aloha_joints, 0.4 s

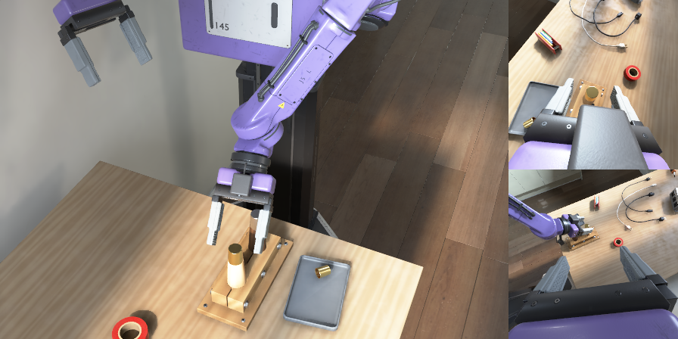R joints 168 11 19 97 35 -57 128, 534 -67 407, 31 57 -76, 93 -36 10, 94. L joints 135 13 26 112 37 46 -65, 609 155 145, 76 8 -64, 10 -99 0, 72. Torso joints 752. Camera 1251 436 952, -69 -26 -67, -34 94 -1
[2.353, 0.220, 0.452, 1.952, 0.648, 0.811, -1.143, 0.76, 2.935, 0.199, 0.326, 1.695, 0.615, -0.992, 2.226, 1.00, 0.752]

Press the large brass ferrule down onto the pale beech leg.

[2.603, 0.269, 0.487, 2.151, 0.816, 0.835, -1.247, 0.99, 2.935, 0.199, 0.326, 1.694, 0.615, -0.992, 2.226, 1.00, 0.753]
